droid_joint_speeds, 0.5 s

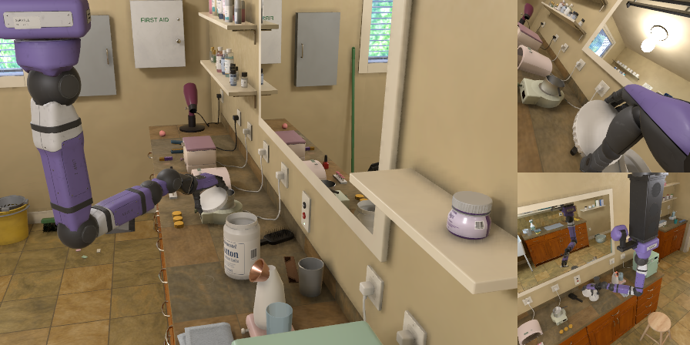R joints 48 -4 106 3 -36 0, 362 -396 235, 31 -36 -88, 55 -68 48, 93, tips 15 -12 121, 22 103 119, 4 104 122, -12 101 120, -28 93 103. Torso joints 602. Base. Camera -1255 -186 925, 91 -21 -35, -23 -97 0

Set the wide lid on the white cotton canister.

[0.63, 0.24, 0.10, -1.14, -0.48, 0.48, 0.08, 0.000, 0.000, 0.000, 0.000, 0.000, 0.000, 0.000, 0.000, 0.000, 0.000, 0.000, 0.000, 0.000, 0.000, 0.000, 0.000, 0.000, 0.000, 0.000]
